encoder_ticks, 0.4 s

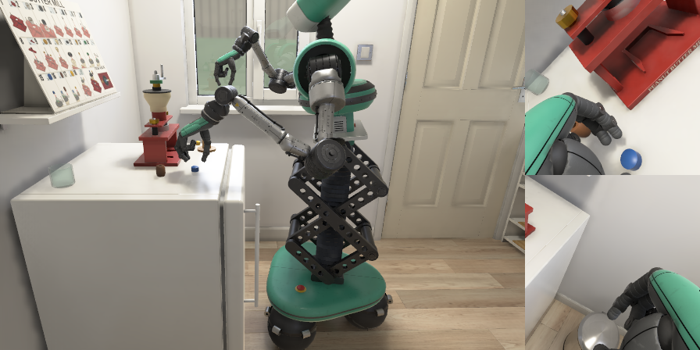R joints 69 42 -36 125 61 -100 52, 459 -104 1071, -3 15 -99, 98 20 0, 17, tips 15 24 124, 15 70 125, 7 43 74, -10 41 66, -21 39 60. L joints -3 37 28 128 44 -87 6, 422 389 895, 1 -1 -100, -100 -2 -1, 38, tips 15 -20 124, 24 -73 125, 6 -74 125, -10 -41 66, -21 -39 59. Torso joints 229. Base. Camera 56 1368 1219, 15 -93 -35, -99 -16 2
2832,2529,1635,3475,2745,905,2635,17,15,24,124,15,70,125,7,43,74,-10,41,66,-21,39,60,2012,2468,2365,3505,2552,1059,2111,38,15,-20,124,24,-73,125,6,-74,125,-10,-41,66,-21,-39,59,229,0,0,2048

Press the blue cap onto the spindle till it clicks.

2832,2529,1635,3475,2745,905,2635,17,15,25,124,15,70,125,7,43,74,-10,41,66,-21,39,60,1994,2455,2347,3487,2529,1094,2098,35,15,-22,124,24,-72,125,6,-71,125,-10,-41,66,-21,-38,59,229,0,0,2048
